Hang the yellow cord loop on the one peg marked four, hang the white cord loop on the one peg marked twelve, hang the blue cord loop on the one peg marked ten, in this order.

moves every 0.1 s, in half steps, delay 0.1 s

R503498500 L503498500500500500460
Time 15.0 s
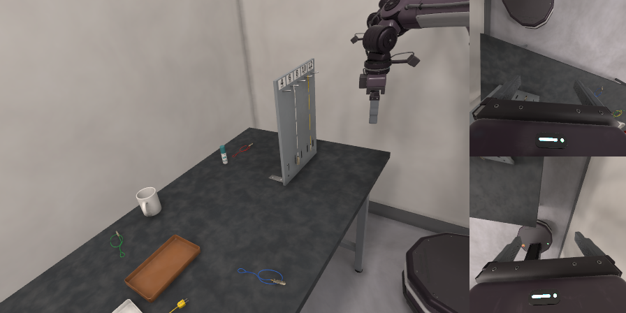C530 R637602564500600500540500592110e713528572 L594597458500600500460500408110e639527397

L501500499501504501460
L500502497503508503460e505500494
L498506493505514507500e512498484
L497510492508524512460
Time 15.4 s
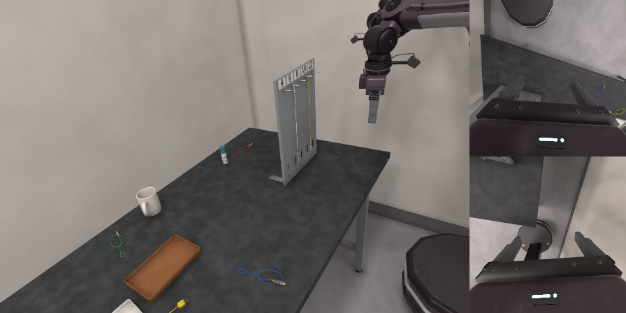C530 R637601564500600500540500592110e713528572 L593598457498600502454501411081e641526395

R503500497 L494512492509530517460
L494514492509532517460
L493512493508534518460
L493512493508532518462
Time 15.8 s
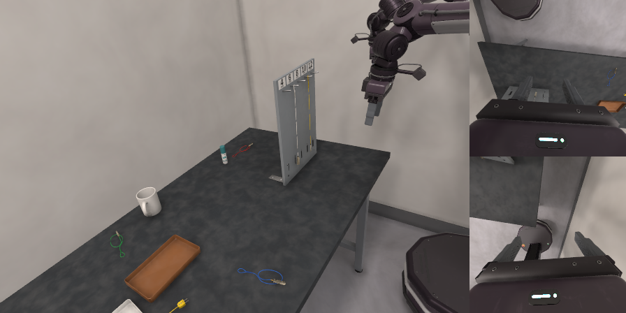C530 R637602564500600500540500592110e713528572 L591601456487599511434499425047e643530385

L494512492507532520500
L494512492505532521500
L494512492505532521500
L494512492502532521500
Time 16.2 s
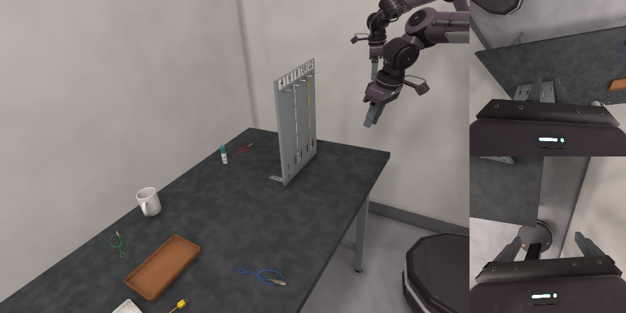C530 R638602564500600500540500592110e713528572 L589604454476595520418491443024e645536375

L494512492501530523500
L494512492503530524500
L494512492503530524500
L494512492500530524500
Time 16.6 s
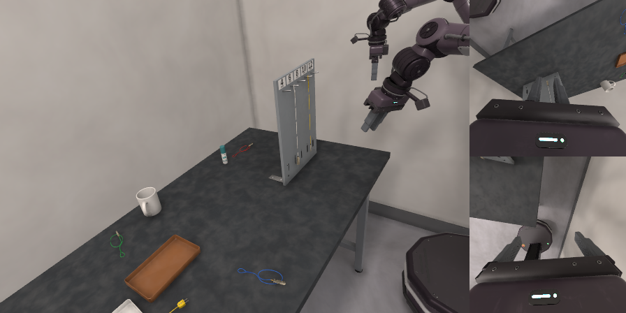C530 R637602564500600500540500592110e713528572 L587607452465589528410476463024e647544367

L494510492500528524500
L494510492498528526500
L494512492497528527500
L494510492497526527500
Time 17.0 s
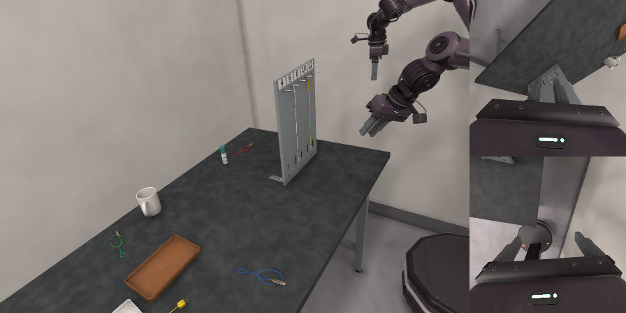C530 R637602564500600500540500592110e713528572 L585610451455582536411458484024e649557359

L495510490496526526500
L495510490494526527500
L495510493494524530500
L495510493494524530500e494644497
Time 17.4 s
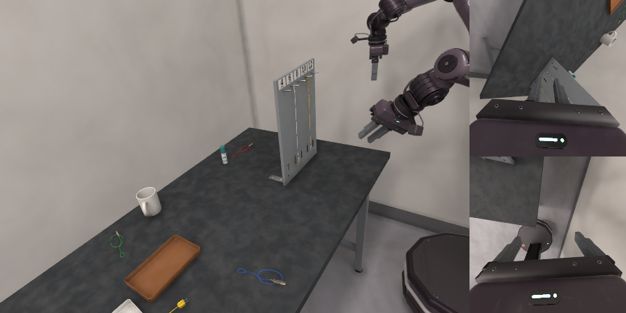C530 R637602564500600500540500592110e713528572 L584612449446573543420440503024e649580353

L495512493493524529500e503638508
L495512490492522530500e522610509
L495510493490520532500e533588506
R504498501 L496508496490520532500e537576510
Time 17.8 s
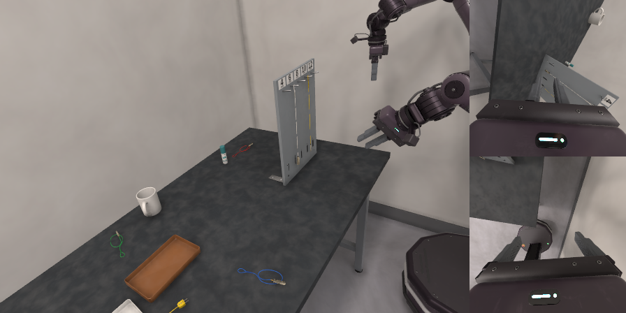C530 R637602564500600500540500592110e713528572 L582615447439562549438424519024e653607355

L493502510492518533500
L491498527492518533500
L489496542489518533500e502530515
L490492550489516533500
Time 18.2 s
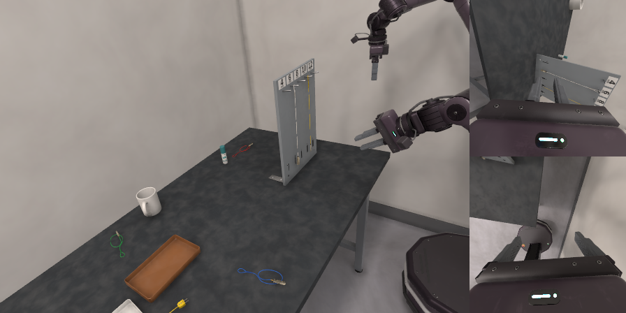C530 R637601564500600500540500592110e713528572 L579616452432550554462414533024e657617358

L491490554487516532500
L493490553485516532500
L490490553483516531500
L491490554482514532500
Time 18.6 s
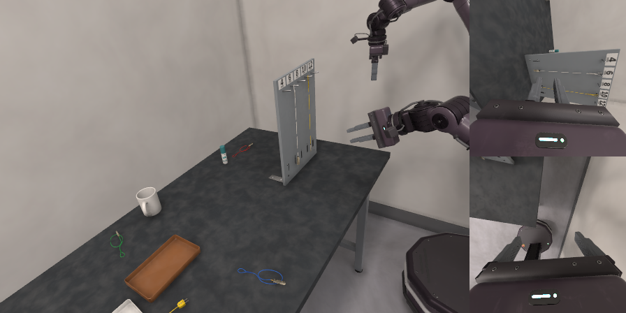C530 R637602564500600500540500592110e713528572 L577614464428540557487412546024e653616359

L493486556482514532500
L493482558482514532500
L494478563482512532500
L496476564480512531500
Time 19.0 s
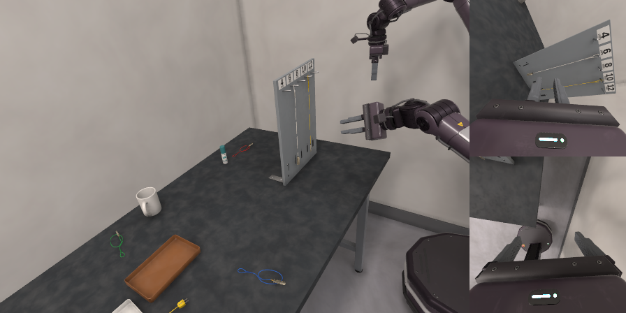C530 R637602564500600500540500592110e713528572 L574611477425531559513420559024e644618366

L496476564480512531500
L497476562480510531500
L496476561480510531500
L496476561480508533500
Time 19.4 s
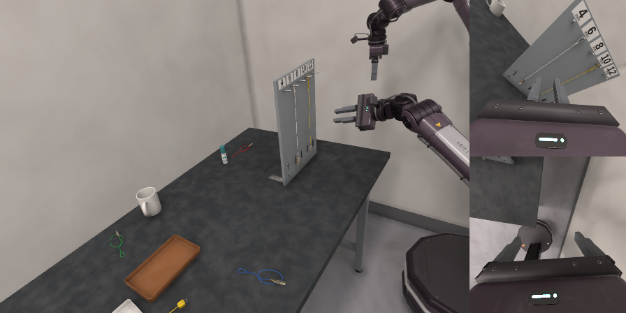C530 R637602564500600500540500592110e713528572 L573606491424524561535436568024e636623377

L496476561480508533500
L496476561479508532500
L496476561479506532500
L497476562480506533500
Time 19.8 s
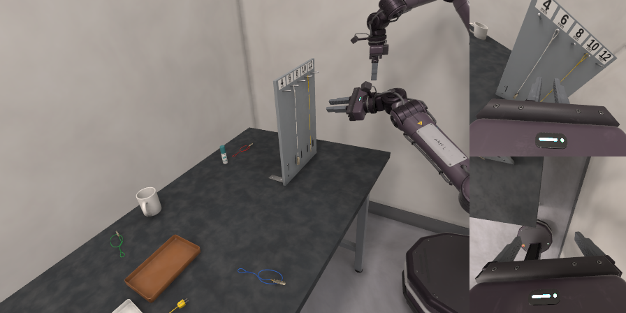C530 R637602564500600500540500592110e713528572 L571601505422515561551458575024e629624387

L497476562480504533500
L496476561479504532500
L496476558479502532500
L497478557480502531500
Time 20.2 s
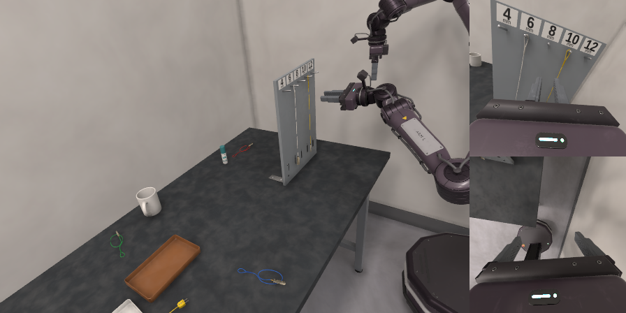C530 R637602564500600500540500592110e713528572 L570596519422505562561484578024e620619399

L498482547486502525500
L500486530489500517500
L501492514493500510500
L502496504
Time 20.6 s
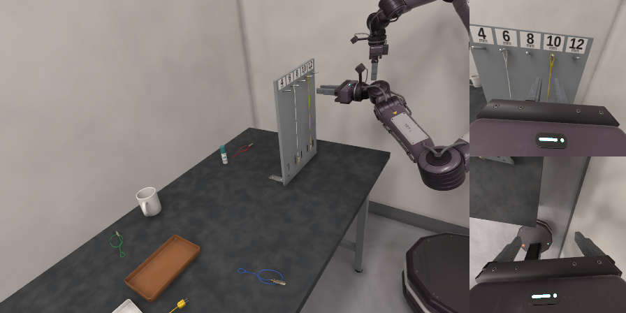C530 R638602564500600500540500592110e713528572 L569594527422500562562500578024e617616406

hold
hold
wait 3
L504498496
hold
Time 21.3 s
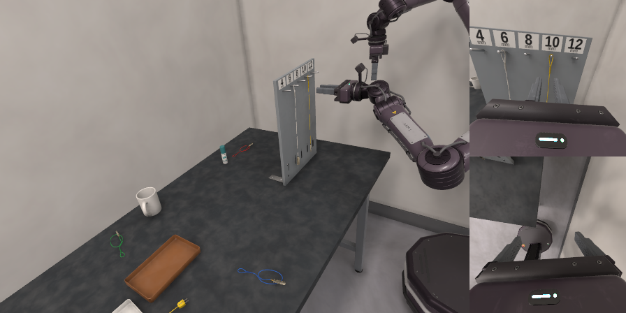C530 R638602564500600500540500592110e713528572 L569594527422500562562500578024e617616406

hold
hold
L497498503
L492496509
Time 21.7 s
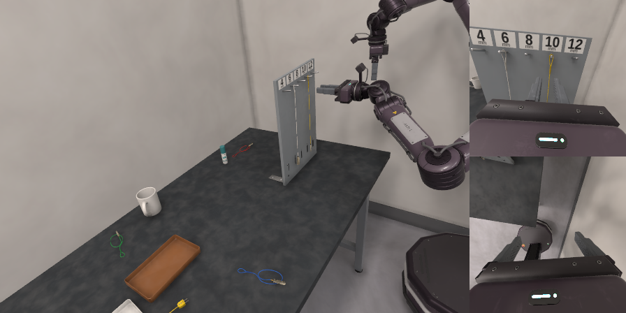C530 R638602564500600500540500592110e713528572 L569594527422500562562500578024e617616406

L485492516
L480490522
L477488525501500499500
L477490525
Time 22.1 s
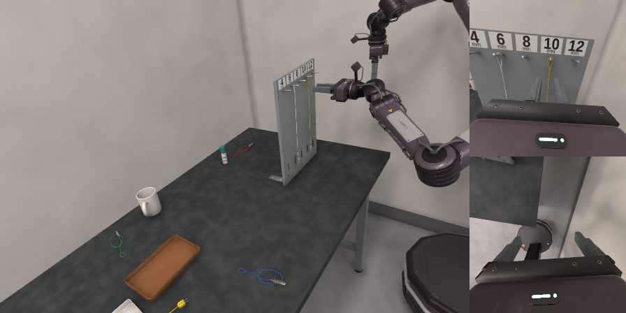C530 R638602564500600500540500592110e713528572 L565592531422500562562500578024e616615411

L480494519
L485496513
L490496508
L493496505
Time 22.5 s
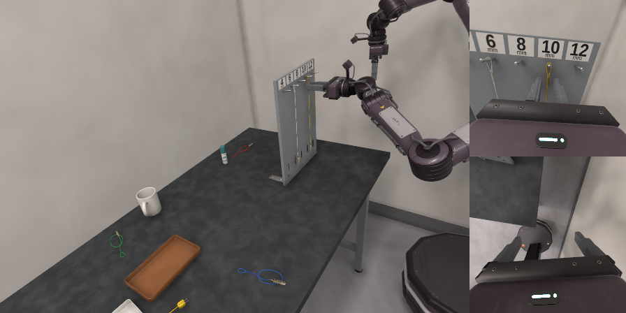C530 R638602564500600500540500592110e713528572 L560591535422500562562500578024e615615415

hold
hold
L503500497500500500476
hold
hold
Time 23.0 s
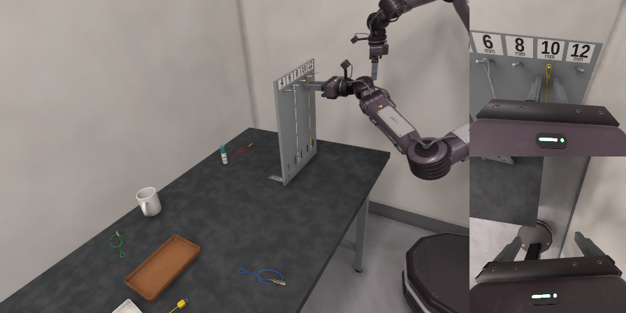C530 R638602564500600500540500592110e713528572 L559591536422500562562500578024e615615416

hold
hold
hold
hold
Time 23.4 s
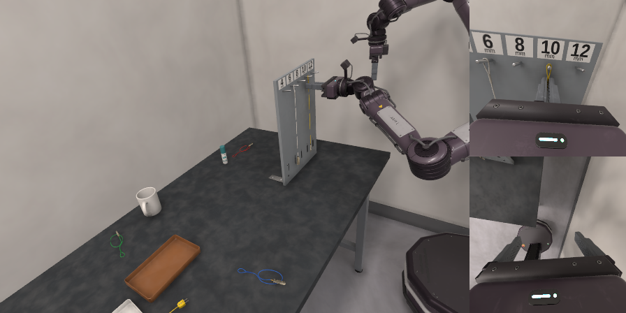C530 R638602564500600500540500592110e713528572 L559591536422500562562500578003e615615416

hold
L501496499
L503492497
L507488493501500501500
L511486488
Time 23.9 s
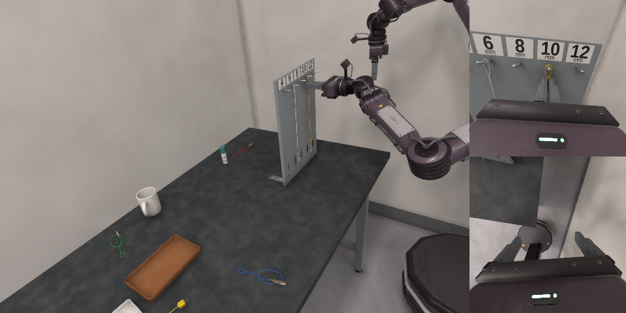C530 R638602564500600500540500592110e713528572 L560590536422500562562500578003e615615415

L518488484
L524490479
L524494473
L518496468
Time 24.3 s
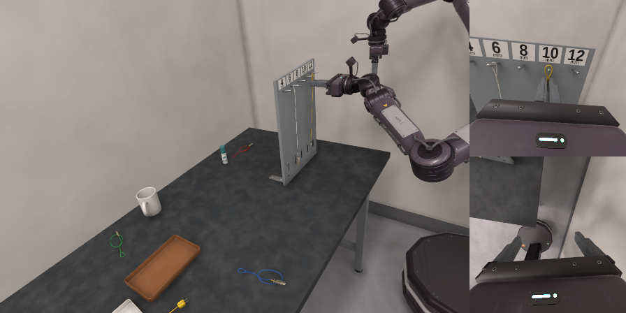C530 R638602564500600500540500592110e713528572 L564588531422500562562500578003e615615411

L502498459
L485498448
L469498442e515506454
L459498441
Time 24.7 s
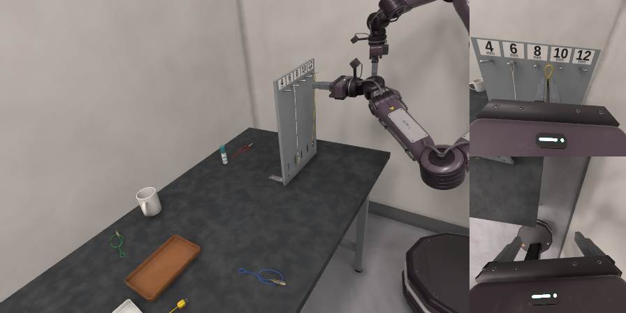C530 R638602564500600500540500592110e713528572 L561588521422500562562500578003e618615401

L456500441
L453500441
L452498443
L452498446
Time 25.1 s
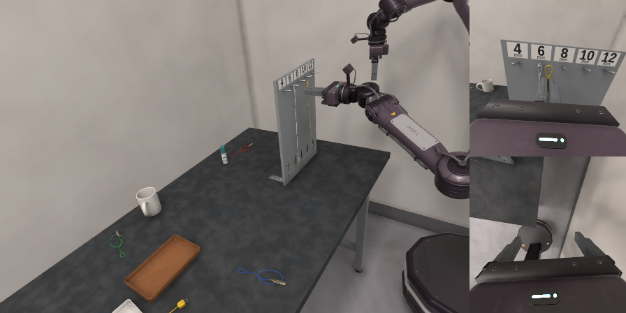C530 R637602564500600500540500592110e713528572 L550588508422500562562499578003e621613391

L452498451
L454498455
L466498469
L479498481
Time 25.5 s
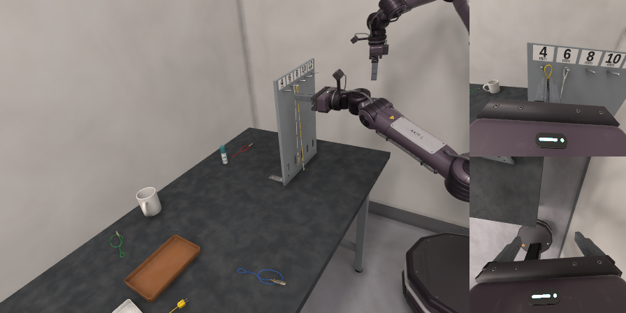C530 R637602564500600500540500592110e713528572 L541588499422500562562500578003e622611386

L492498490
hold
hold
L503498500
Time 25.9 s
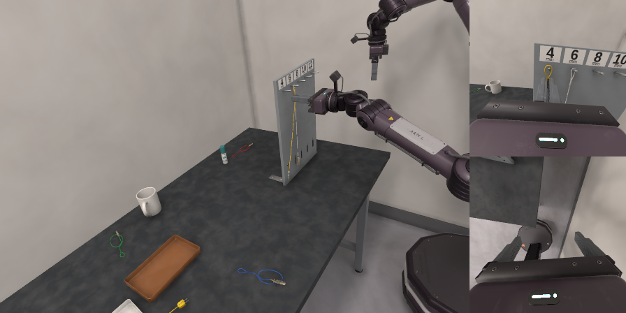C530 R637602564500600500540500592110e713528572 L539588498422500562562500578003e622611385

hold
hold
hold
L504498501
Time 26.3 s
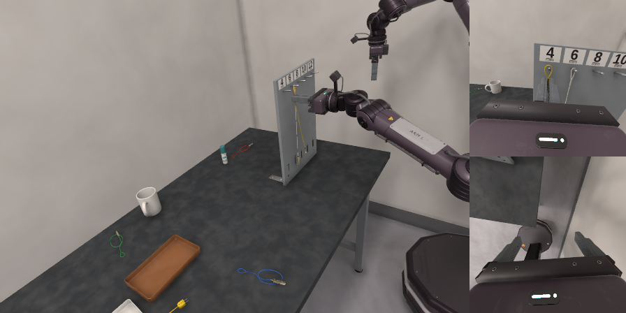C530 R637602564500600500540500592110e713528572 L539588498422500562562500578003e622611385

hold
hold
hold
hold
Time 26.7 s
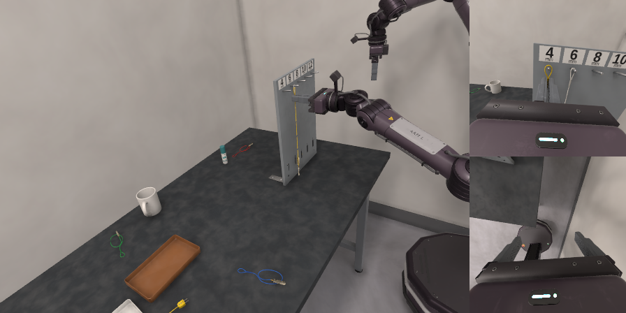C530 R637602564500600500540500592110e713528572 L539588498422500562562500578003e622611385

hold
hold
hold
hold
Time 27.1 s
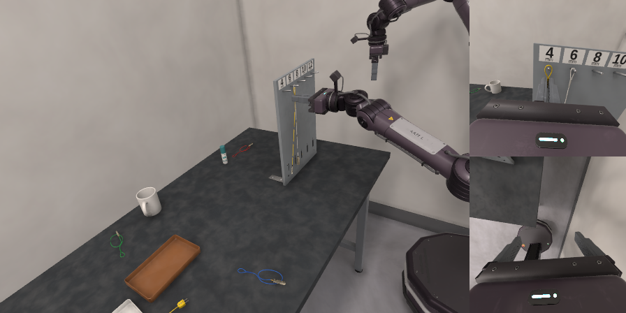C530 R637602564500600500540500592110e713528572 L539588498422500562562500578003e622611385

hold
hold
hold
hold
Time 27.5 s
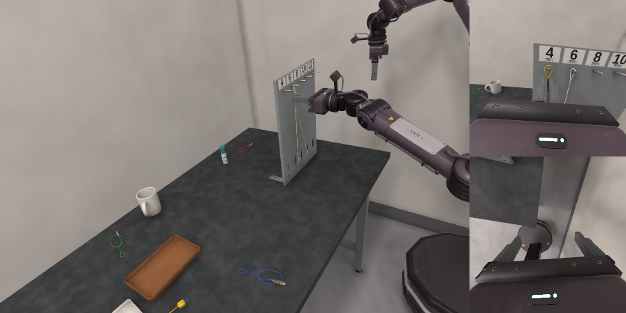C530 R637602564500600500540500592110e713528572 L539588498422500562562500578003e622611385

L500498500
L497498503
L496498507499500501500
L495500509
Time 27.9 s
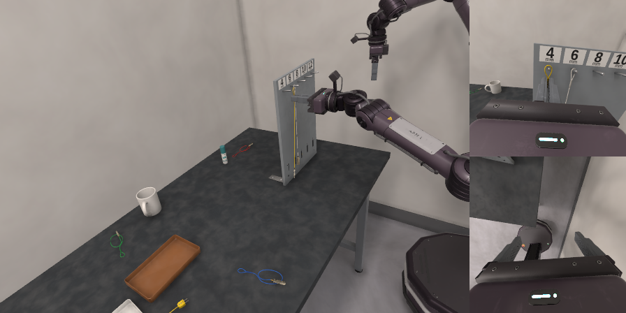C530 R637602564500600500540500592110e713528572 L538588499422500562562500578003e622611386

L492500512
L489498512
L486500512
L485502513
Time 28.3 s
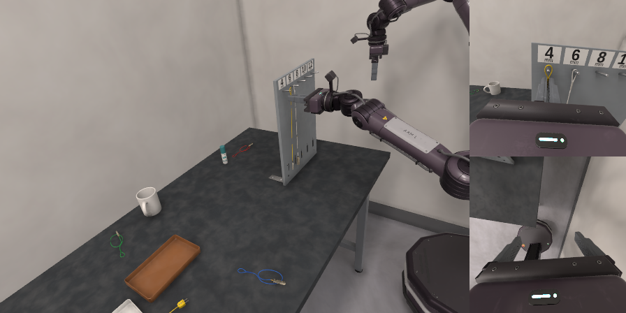C530 R637602564500600500540500592110e713528572 L535589501422500562562500578003e620611390

L486506512
L490508508
L496506504
L500504503
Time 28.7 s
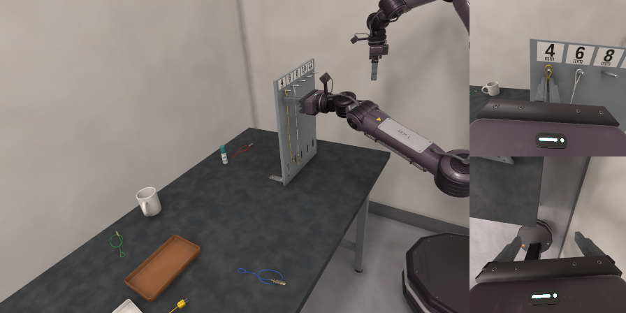C530 R637602564500600500540500592110e713528572 L533590504422500562562500578003e619612393

hold
L503500500
hold
hold
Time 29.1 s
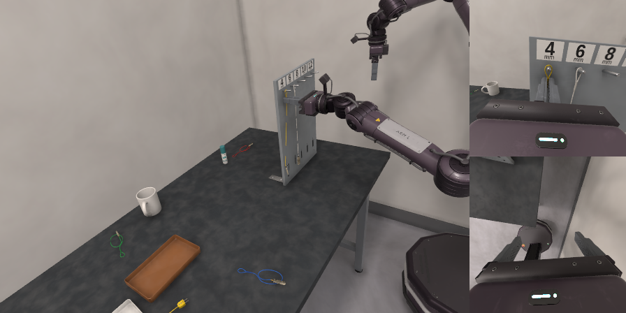C530 R637602564500600500540500592110e713528572 L533591504422500562562500578003e619612393

hold
hold
hold
hold
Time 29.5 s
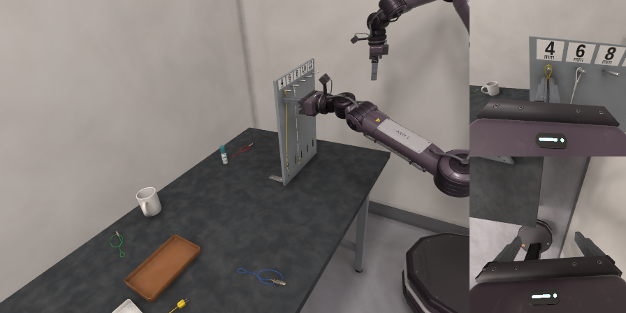C530 R637602564500600500540500592110e713528572 L533591504422500562562500578003e619612393

hold
hold
hold
hold
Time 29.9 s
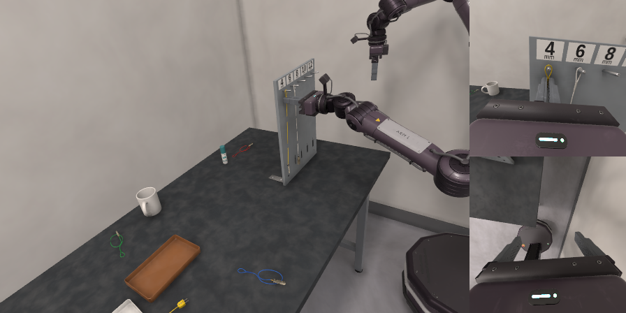C530 R637602564500600500540500592110e713528572 L533591504422500562562500578003e619612393

hold
hold
L501498499500500500521
hold
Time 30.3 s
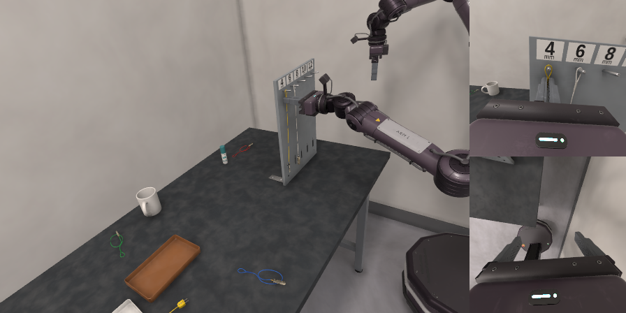C530 R637602564500600500540500592110e713528572 L533591504422500562562500578003e619612393

hold
hold
hold
hold
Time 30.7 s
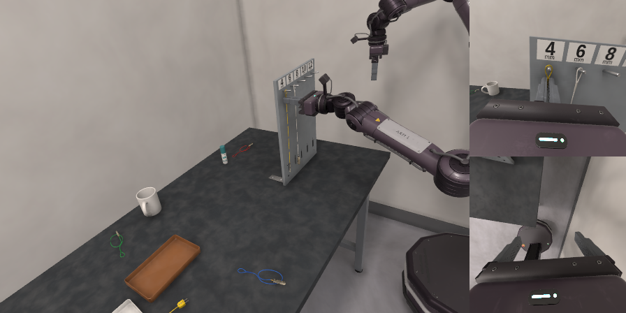C530 R637602564500600500540500592110e713528572 L532591504422500562562500578003e619612393

hold
hold
hold
hold
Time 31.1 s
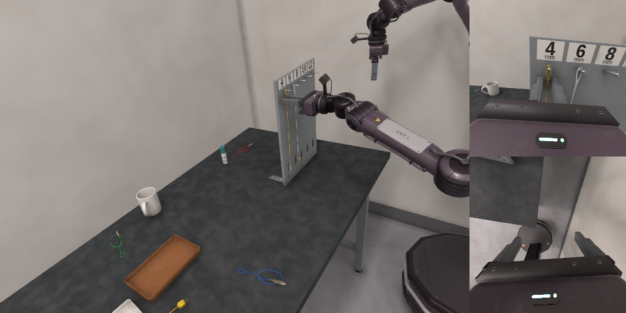C530 R637602564500600500540500592110e713528572 L532591504422500562562500578024e619612393

L506498497
L511498494
L519498488
L530500482499498499500
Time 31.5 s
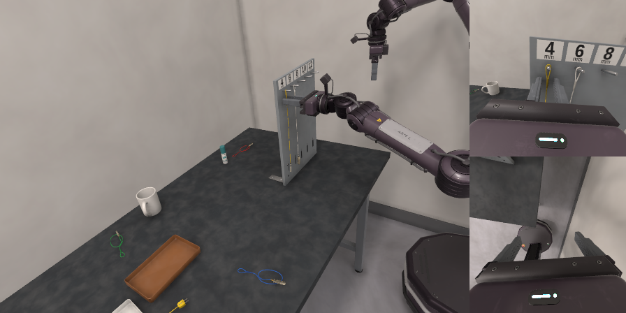C530 R637602564500600500540500592110e713528572 L534591503422500562562500578024e620612391

L542500484
L549498496500500500500
L552498512
L548500525
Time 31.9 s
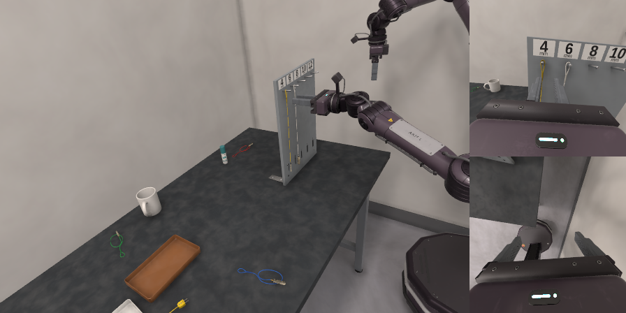C530 R638601564500600500540500592110e713528572 L544591502421500562562500579024e622612387

L541500529
L529498521
L520496513
hold
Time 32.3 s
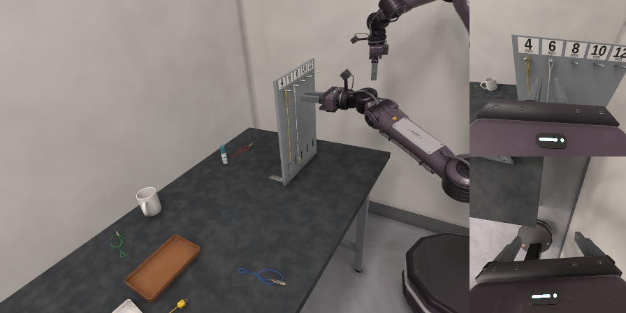C530 R637602564500600500540500592110e713528572 L551591507421501562562500579024e622614389

L503498500
hold
hold
hold
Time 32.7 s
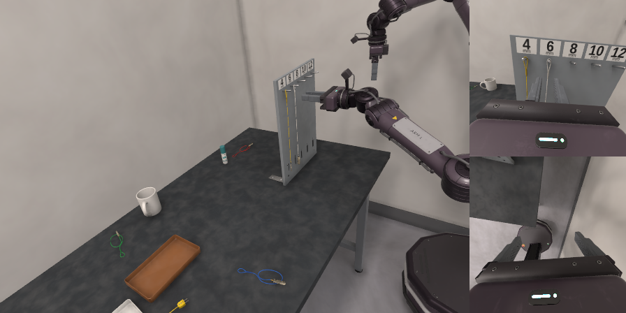C530 R637602564500600500540500592110e713528572 L551591507421500562562500579024e622614390

L497498503
L489498509
L478498518
L473498524
